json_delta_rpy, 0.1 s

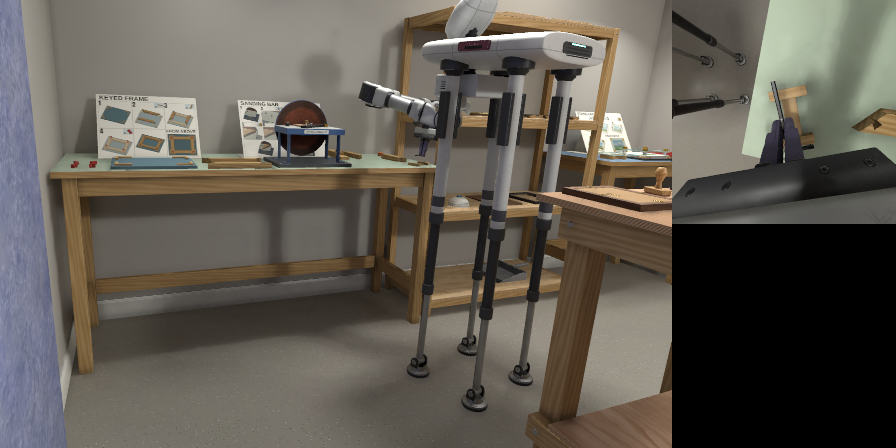R 503 -149 876, -1 21 -98, 98 20 3, 5. Base. Camera -1113 1621 1111, 76 -60 -25, -61 -79 5

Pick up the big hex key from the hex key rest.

{"arm": {"position": {"x": 5.8, "y": 15.1, "z": 21.4}, "rotation": {"roll": 0.5, "pitch": -3.5, "yaw": 3.4}, "grip": 0.00}}
